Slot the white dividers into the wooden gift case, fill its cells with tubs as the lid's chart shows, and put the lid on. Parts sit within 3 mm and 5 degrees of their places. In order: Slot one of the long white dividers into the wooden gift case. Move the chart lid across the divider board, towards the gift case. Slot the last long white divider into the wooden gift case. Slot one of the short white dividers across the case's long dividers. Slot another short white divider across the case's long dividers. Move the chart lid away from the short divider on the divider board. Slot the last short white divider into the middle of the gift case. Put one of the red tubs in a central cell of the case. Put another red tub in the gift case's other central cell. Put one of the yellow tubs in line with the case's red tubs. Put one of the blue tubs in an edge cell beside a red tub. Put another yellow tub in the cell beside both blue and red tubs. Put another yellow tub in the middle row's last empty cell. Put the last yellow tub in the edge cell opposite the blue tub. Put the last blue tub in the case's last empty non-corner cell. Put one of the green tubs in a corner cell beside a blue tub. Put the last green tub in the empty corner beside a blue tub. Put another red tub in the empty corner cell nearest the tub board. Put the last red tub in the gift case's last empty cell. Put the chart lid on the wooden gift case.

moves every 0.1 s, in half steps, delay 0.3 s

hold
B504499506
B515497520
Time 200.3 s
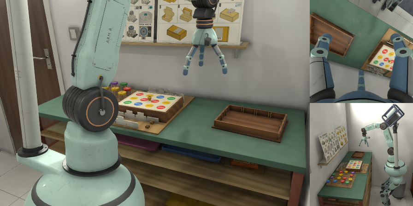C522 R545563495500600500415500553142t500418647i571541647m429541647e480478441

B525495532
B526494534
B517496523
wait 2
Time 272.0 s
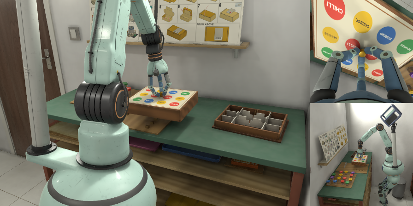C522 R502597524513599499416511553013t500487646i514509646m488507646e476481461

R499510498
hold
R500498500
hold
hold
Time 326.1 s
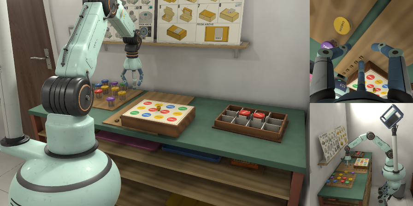C522 R464605583495600504595506471055t500464646i531518646m469518647e452501503

R467520520
R489518508
R498512501
R500504500
hold
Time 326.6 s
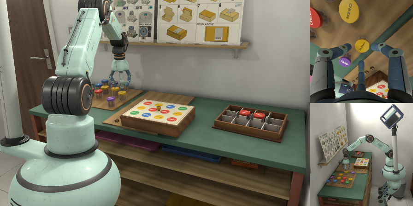C522 R449609591496600505595506471055t500464646i531518646m469518646e445507510

hold
hold
R501516502
R500530503
R498536504
R500534503
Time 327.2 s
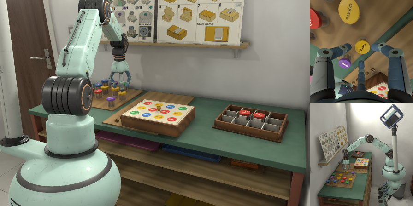C522 R449610592495600505595506471055t500464646i531518646m469518646e445508511

R501524502
R500516500
hold
hold
Rt500505500i496498500m504498500
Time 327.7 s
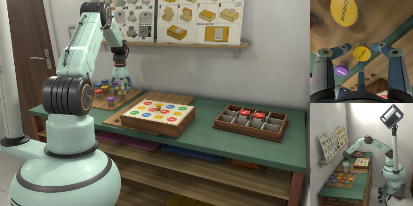C522 R449619592495600505595506471055t500464646i531518646m469518647e445512514

hold
Ri496498500m504498500
Rt500504500i496498500m504498500
Rt500504500i496498500m504498500
Rt500504500i496498500m504498500
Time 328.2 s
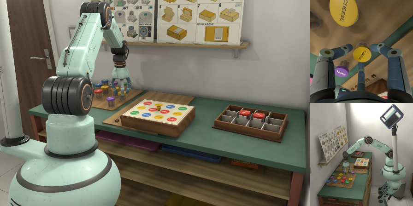C522 R449619592495600505595506471048t500468646i528516646m472516646e445512514

Rt500504500i501500500m499500500
Rt500502500i496498499m504498499
Rt500507498i489494496m511494496
Rt500512495i482490492m518490492
Rt500514494i481489491m519489491
Ri482490492
hold
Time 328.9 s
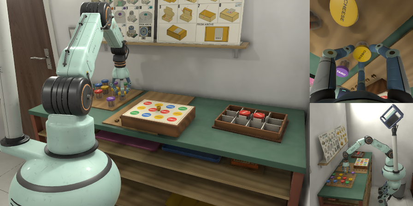C522 R449619592495600505595506471040t500473646i525514646m475514646e445512514

Rt500512495m518491492
hold
R500496500
R500474500
R502450499
R505434496
R512428493
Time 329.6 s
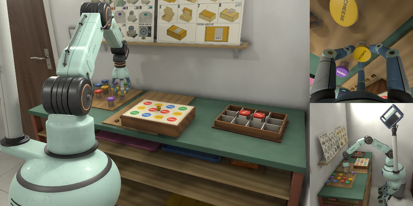C522 R449619592495600505595506471039t500474646i525514646m475514646e445512514

R539442478
R568464461
R587480450
R595488447500502500500
R595492447
